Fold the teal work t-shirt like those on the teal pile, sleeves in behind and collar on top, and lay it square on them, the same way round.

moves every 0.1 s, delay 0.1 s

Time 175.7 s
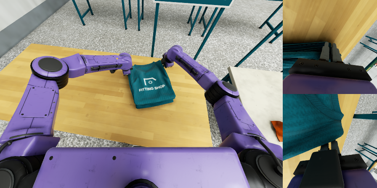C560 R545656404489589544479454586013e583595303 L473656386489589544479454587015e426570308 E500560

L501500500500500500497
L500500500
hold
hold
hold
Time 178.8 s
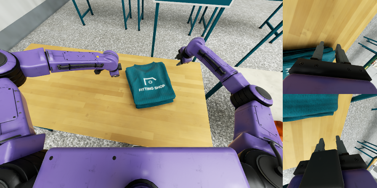C560 R567639397489589545479454586040e604590294 L458639370489589545479454586040e404555298 E500560

hold
R502495494499500500505 L500495493499500500506
R505491489498500500513 L500490487498500500513
R509485482 L500484480
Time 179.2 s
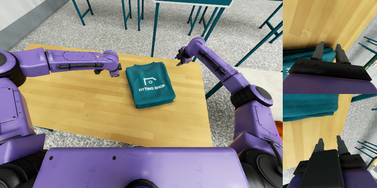C560 R568638396489589544479455587053e604590294 L458639369489589544479455587052e405555297 E500560

R511481478497500500509 L500481475497500499510e488490489
R512478475497500499500 L500478472497500499500e486489487
R513477473496500499510 L500477470496500499509e485487485
R513476472496500499500 L500476469496500499500e487486485
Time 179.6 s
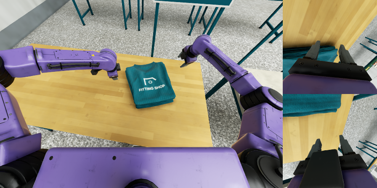C560 R571632389490590542479457588072e610588291 L458632361490590542479457588072e401551294 E500560

R514475471496500499509 L500475468496500499509e487486484
R515475470496500499500 L501475467496500499500e487487483
R515475470496500499508 L501475467496500499508e488487483
R514477472496500499500 L501477469496500500500e490488485
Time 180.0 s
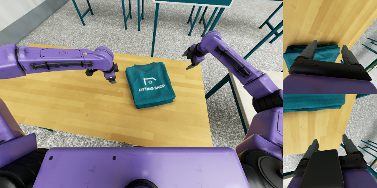C560 R576624380491592538478461589089e617584285 L458624351491592538478461590089e396547289 E500560

R512478475496500500505 L500478472496500500505
R510481478 L500481475
R509484482497500500500 L500484480497500500500
R506489488 L500490486
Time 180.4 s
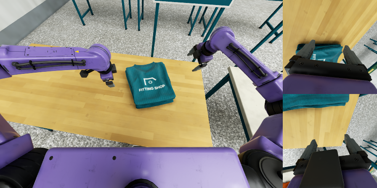C560 R580617371491593535478464591094e622580279 L458617342492593535478464591094e393543284 E500560

L500495493
hold
R500500500
hold
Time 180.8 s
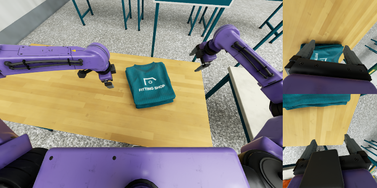C560 R581615369492594534478465591094e623579277 L458615339492594533478466591094e392541282 E500560

hold
hold
hold
hold
